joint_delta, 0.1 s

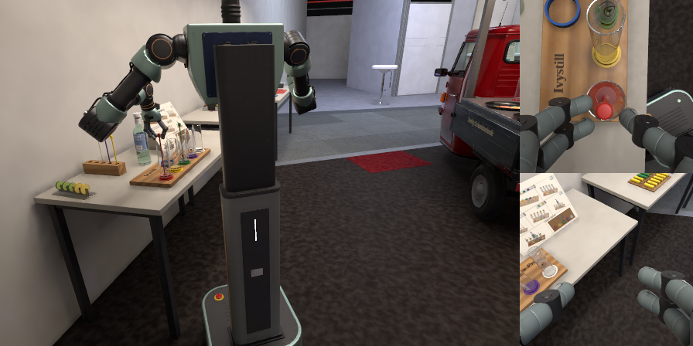R joints 31 24 126 34 -103 98, 580 -260 1298, 75 18 -64, 23 -97 0, 57, tips 0 -38 145, 12 37 146, -12 36 146. L joints -12 47 131 48 -88 90, 403 300 1047, 29 -15 -94, -51 -86 -2, 22, tips 0 20 145, 12 -20 146, -12 -18 146. Torso joints 867. Base. Camera -1095 251 1430, 89 -26 -38, -29 -96 -2

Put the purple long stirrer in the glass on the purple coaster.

R500500500499500500501t500500500i500500500m500500500 L496535510523515522501t500501500i500499500m500498500 B500500500
